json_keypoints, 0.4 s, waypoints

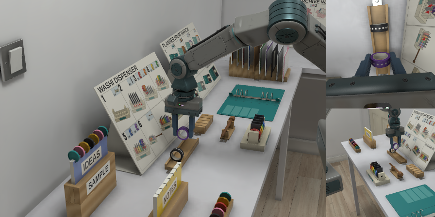R 606 31 863, 0 0 -100, 98 -18 0, 41. Camera 428 1382 1515, 16 -91 -38, -98 -17 -1
{"arm": {"points": [605.7, 31.3, 983.2, 576.3, 36.5, 863.1, 636.0, 25.5, 863.4]}}

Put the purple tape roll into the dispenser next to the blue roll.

{"arm": {"points": [559.1, -7.7, 1032.9, 548.9, -6.1, 912.9, 569.5, -9.9, 912.9]}}
